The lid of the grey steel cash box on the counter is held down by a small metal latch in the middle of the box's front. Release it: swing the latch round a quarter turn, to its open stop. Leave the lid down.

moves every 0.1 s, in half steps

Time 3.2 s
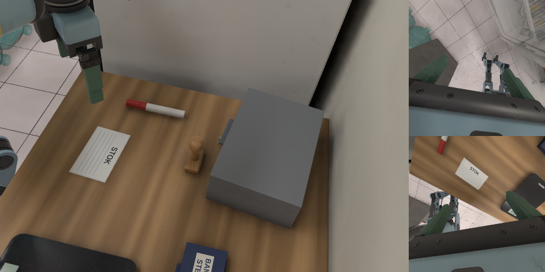C550 R462606368500600501555501416110e419560303 L391587548501600500554499416110e315544539

R500500500500500500460
R519504505501510497460
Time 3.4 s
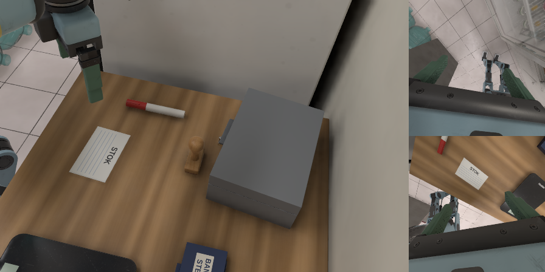C550 R462606368500600501555501416106e419560303 L391587548501600500554499416110e315544539

R548512514501524493460
R575522522500534489460
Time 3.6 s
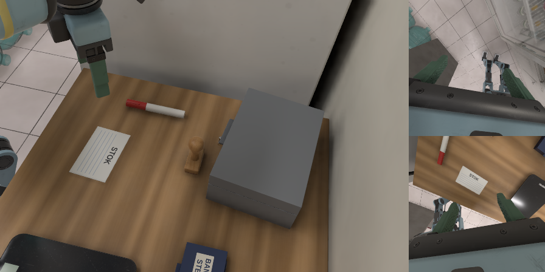C550 R468608370503600501545500410070e421559305 L391587548501600500554499416110e315544539

R592530525499536487460
R598534525501538487460
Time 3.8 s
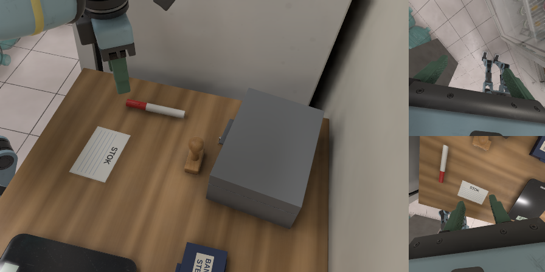C550 R478611372507600500532498405041e427556309 L391587548501600500554499416110e315544539

R598538525501538487500e552474549
R597542523501538487500e555476555
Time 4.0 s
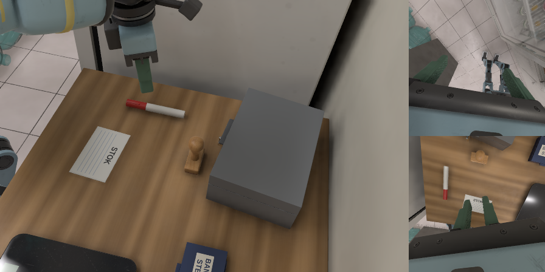C550 R489615375512599499518497402023e433554315 L391587548501600500554499416110e315544539

R596546524501536487500e555482557
R592552521503536486500e555488557
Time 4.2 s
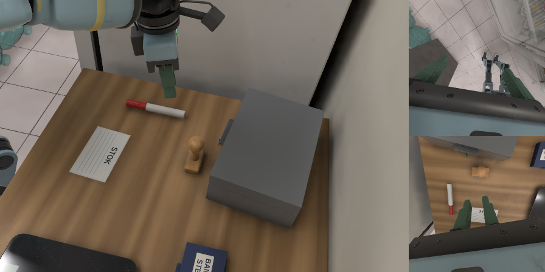C550 R499620378515599497504497400023e439552321 L391587548501600500554499416110e315544539

R589560518503536486500e556496558
R583566514503536486500e554502559
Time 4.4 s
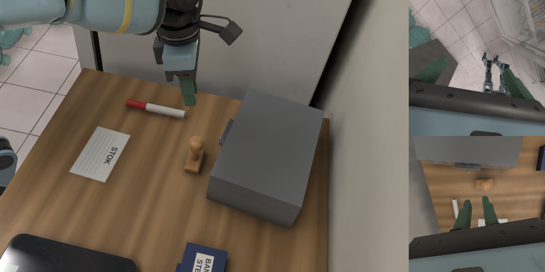C550 R508627380519598496490497401023e445551327 L391587548501600500554499416110e315544539

R577574510501538487500
R559570505501534487500
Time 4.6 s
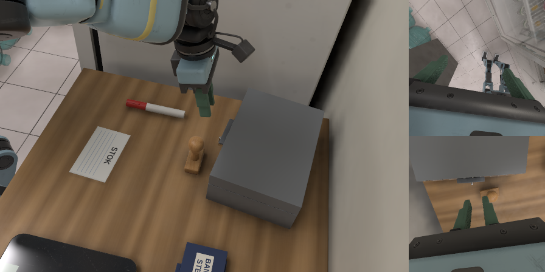C550 R516635381522597492476498403023e451552334 L391587548501600500554499416110e315544539

R539562500501528488500
R521540497501520493500
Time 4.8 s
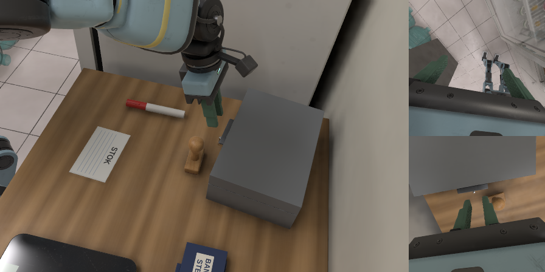C550 R519640381524597491469499405023e455553338 L391587548500600500554499416110e315544539

R508516499
R502502499501502497500
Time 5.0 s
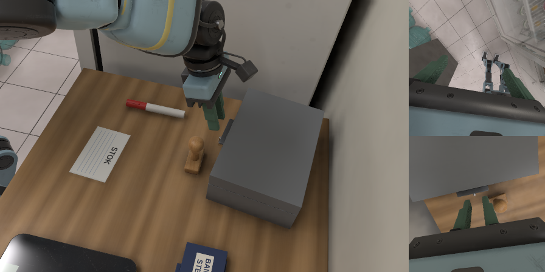C550 R520642381525596490465500406023e456554340 L391587548501600500554499416110e315544539

hold
hold
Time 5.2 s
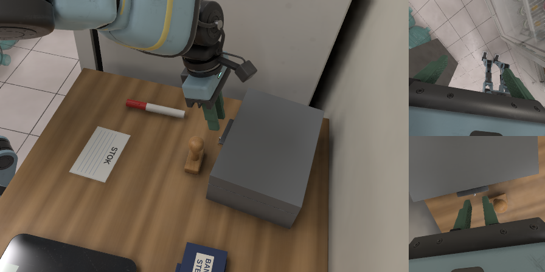C550 R520642380526596490464500407023e456554339 L391587548501600500554499416110e315544539

R498518505
R497546514
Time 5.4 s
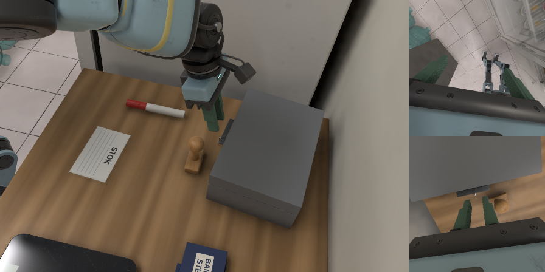C550 R520645381526596491464500407023e457554340 L391587548501600500554499416110e315544539

R503564512
R510564502
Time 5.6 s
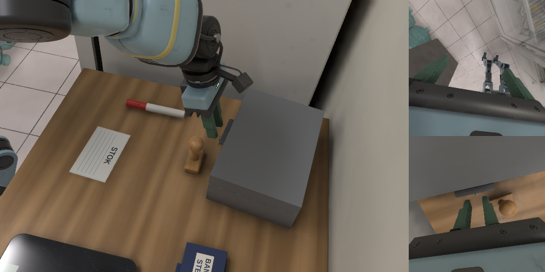C550 R520652382526596490464500407023e460556342 L391587548500600500554499416110e315544539

R509552496
R505536496e515512513
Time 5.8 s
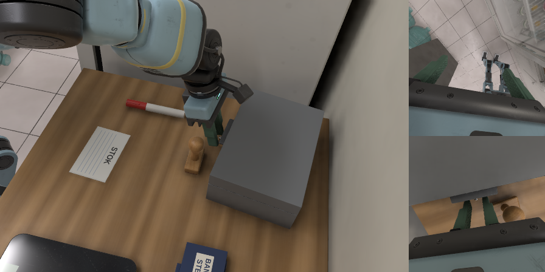C550 R521658382526596490464500407023e462559344 L391587548500600500554499416110e315544539

R502520499
hold
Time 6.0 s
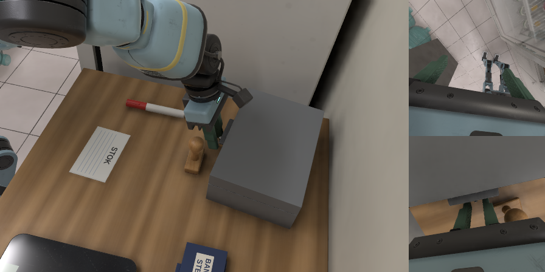C550 R521659382526596490464500407023e463559345 L391587548501600500554499416110e315544539

hold
R502500499500500500477
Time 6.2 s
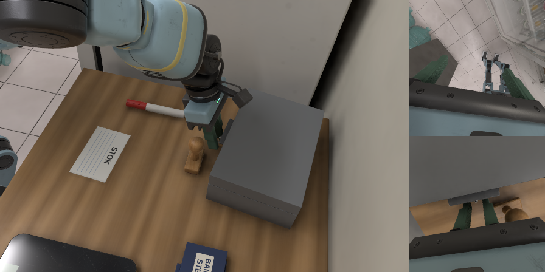C550 R522659382526596490464500407021e463559345 L391587548500600500554499416110e315544539

hold
R500500500
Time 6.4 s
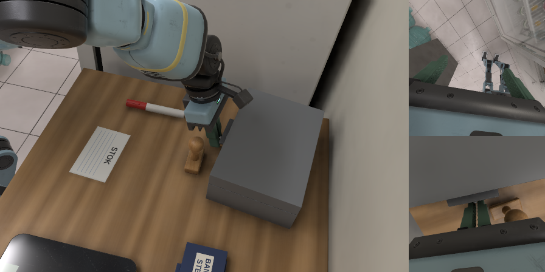C550 R522659382526596490464500407006e463560345 L391587548500600500554499416110e315544539

hold
hold
hold
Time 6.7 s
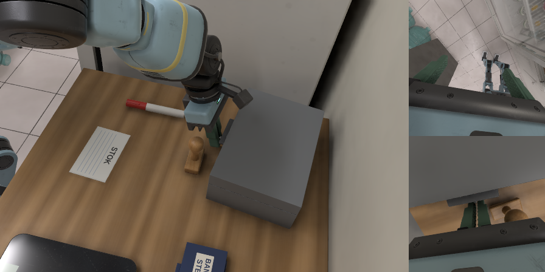C550 R522659382526596490464500407006e463560345 L391587548500600500554499416110e315544539

R500498500487500506500e509506516
R500498500474500509500e519512533
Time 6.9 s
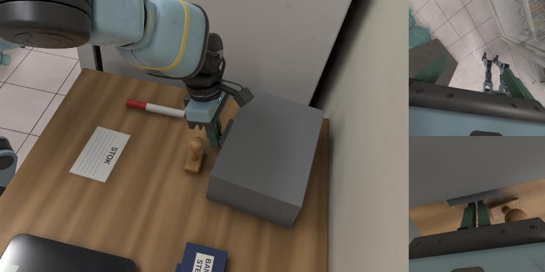C550 R522659382524596485464494407006e464560346 L391587548500600500554499416110e315544539

R500498500466500513500e525520542
R500498500464498513500e527526543
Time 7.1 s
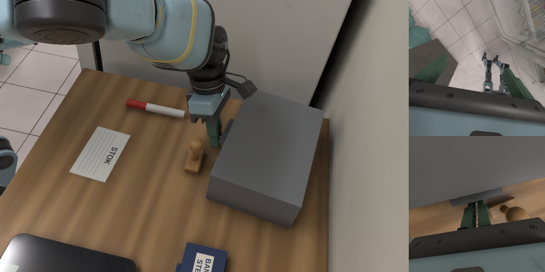C550 R521659381520595475464483408006e466562351 L391587548501600500554499416110e315544539

R502498499464498513500e529534542
R502498499464500512500e528536544
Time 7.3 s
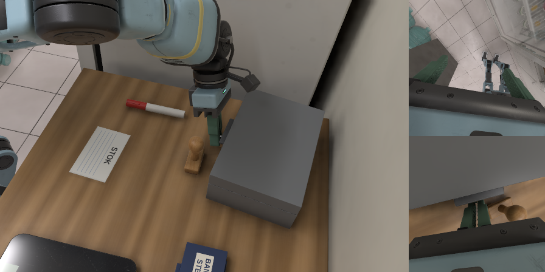C550 R521659381514591460467466412006e470566355 L391587548501600500554499416110e315544539

R502498499464500512500e525536548
R503498501464498513500e523542542
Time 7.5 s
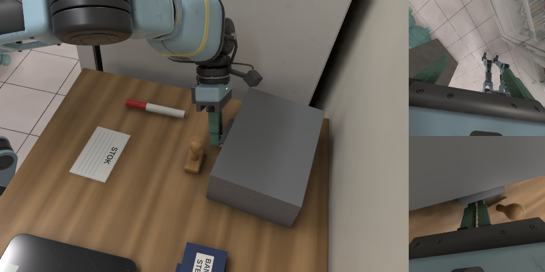C550 R521659381509585448468453418006e472569360 L391587548500600500554499416110e315544539

R503498501472498510500e519538533
R500498500479500507510e511528521
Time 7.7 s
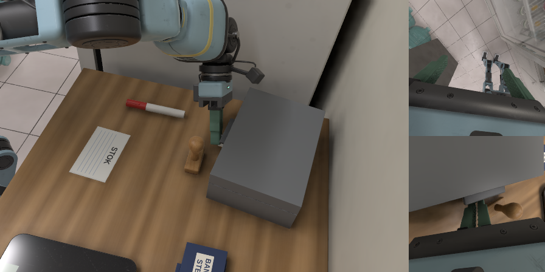C550 R521659381506580440471444422006e474574364 L391587548501600500554499416110e315544539

R500498500488500503500
hold
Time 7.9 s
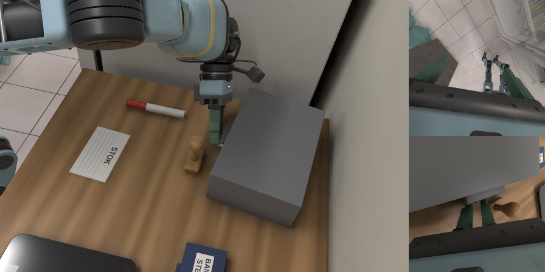C550 R521659381505578437471441425016e475576366 L391587548500600500554499416110e315544539

hold
R501498502502498499500
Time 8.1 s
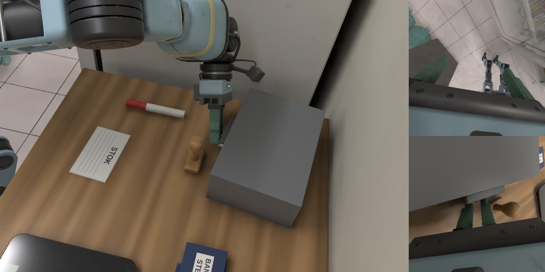C550 R521659381505578437471441424016e475576366 L391587548500600500554499416110e315544539

R507486510507500497500e498502481
R511476519515500494500e497502469
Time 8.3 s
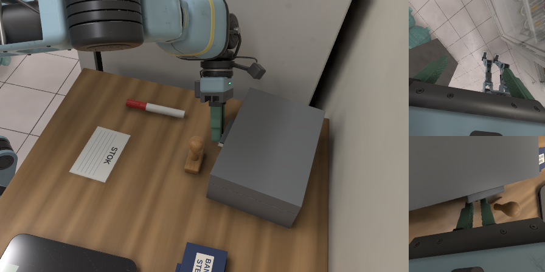C550 R522657382507580440470444422016e475576364 L391587548500600500554499416110e315544539

R509482516515500494500e496500471
R504492509509500496500
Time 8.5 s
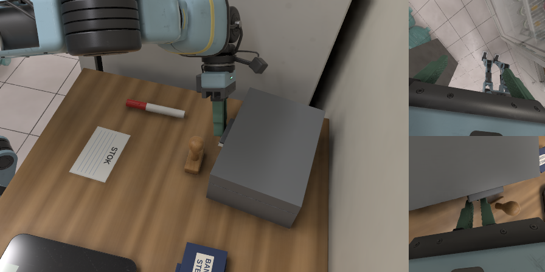C550 R523655384509583444469449420016e475576361 L391587548501600500554499416110e315544539

R502504504504500498500
R502506505
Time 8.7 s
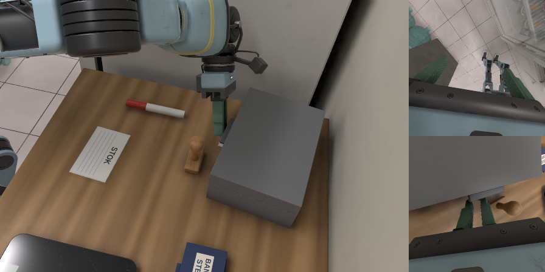C550 R523655384509583445469450419016e475576361 L391587548500600500554499416110e315544539

R502506504
R502506504
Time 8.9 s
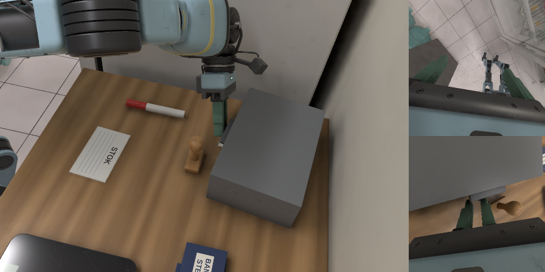C550 R523656384509583445469450419016e475576361 L391587548501600500554499416110e315544539

R502508505
R503508507e504514500
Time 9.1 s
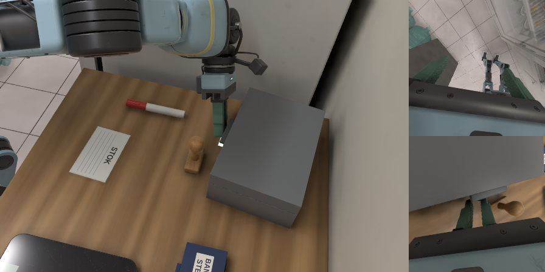C550 R523656384509583445469450419016e475576362 L391587548501600500554499416110e315544539

R503510507e504518494
R502512504e505518496
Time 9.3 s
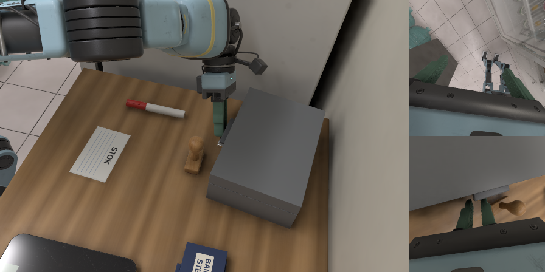C550 R523657385509583445469450419016e475578361 L391587548500600500554499416110e315544539

R501514502
R500514500
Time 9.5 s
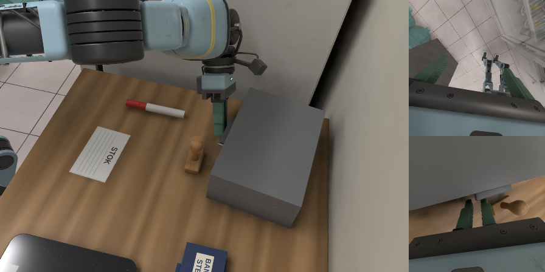C550 R523657386509583445469450419016e476579361 L391587548500600500554499416110e315544539

R499512498
hold
hold
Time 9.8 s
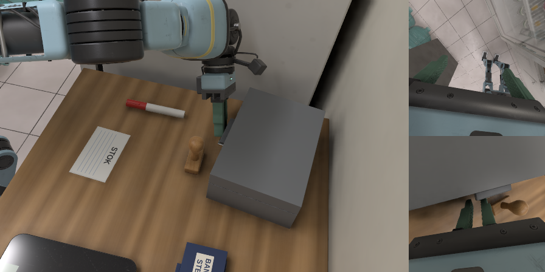C550 R523658386510583444469449420017e476579361 L390587548501600500554499416110e315544539

R487492499509500500500
R473470503514500498534
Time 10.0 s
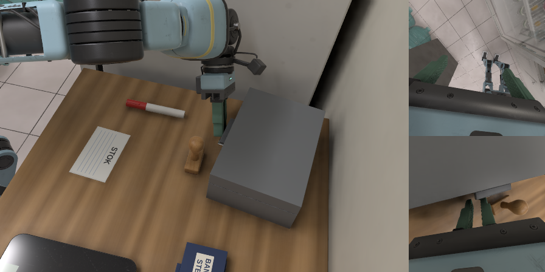C550 R522657386509584446469451419016e475579359 L391587548500600500554499416110e315544539

R465440504525500491500
R459422505532500488540
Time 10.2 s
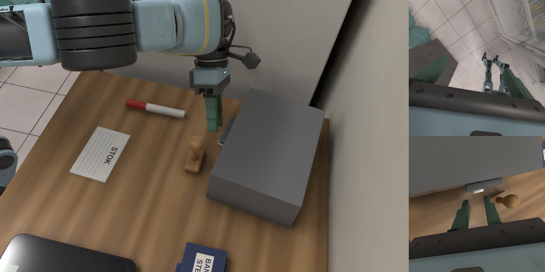C550 R519651386512587453468459415036e472575352 L391587548500600500554499416110e315544539

R455414507536500488540
R455418507535500489540
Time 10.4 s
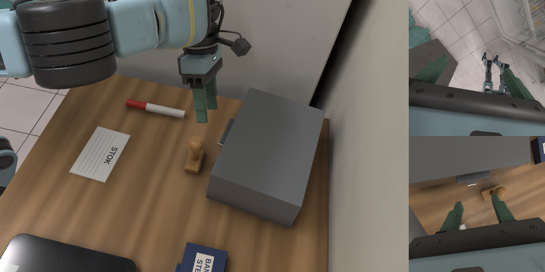C550 R514642387517592465466472410064e468572341 L390587548501600500554499416110e315544539

R459424507533502490540
R466432506528502490531e466514432
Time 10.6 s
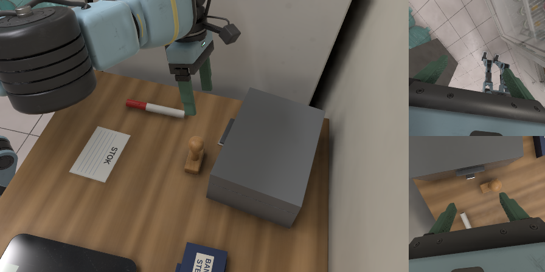C550 R510633387521595477465485408093e463572332 L391587548500600500554499416110e315544539

R480458504517500495500
hold
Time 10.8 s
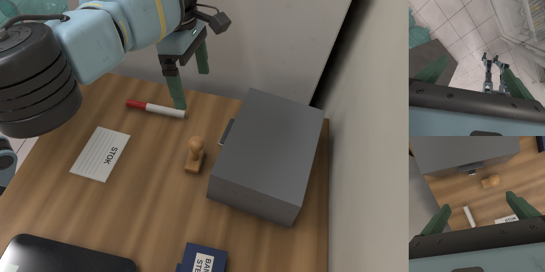C550 R507628387524596484465493407110e460573327 L391587548501600500554499416110e315544539

R500502500
hold
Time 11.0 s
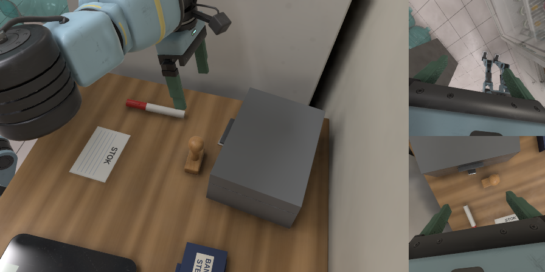C550 R507628387523596484465493407110e460574327 L391587548500600500554499416110e315544539

hold
hold
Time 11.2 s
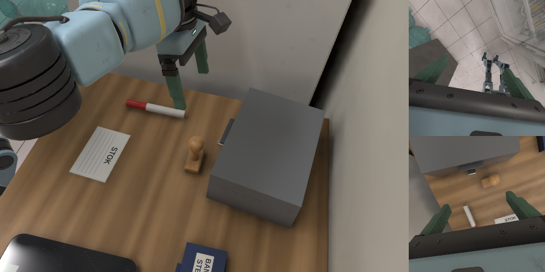C550 R507628387523596484465493407110e460574327 L391587548500600500554499416110e315544539

hold
hold
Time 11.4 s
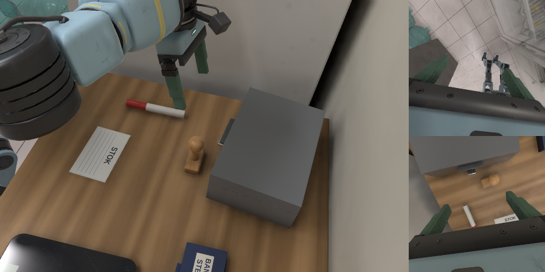C550 R507628387523596484465493407110e460573327 L391587548501600500554499416110e315544539

hold
hold
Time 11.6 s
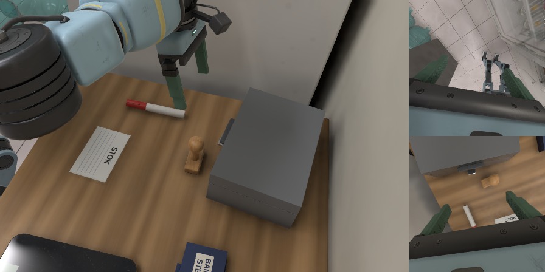C550 R507628387523596484465493407110e460573327 L391587548500600500554499416110e315544539

hold
hold
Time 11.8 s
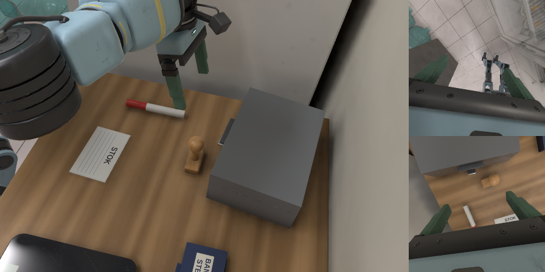C550 R507628387523596484465493407110e460573327 L391587548501600500554499416110e315544539

hold
hold
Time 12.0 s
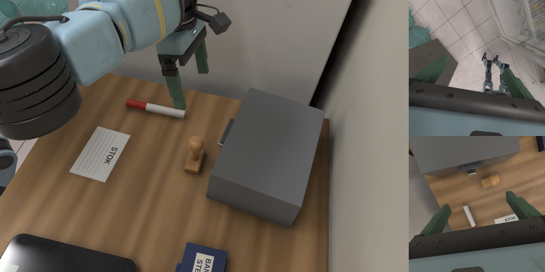C550 R507628387523596484465493407110e460573327 L391587548501600500554499416110e315544539

done
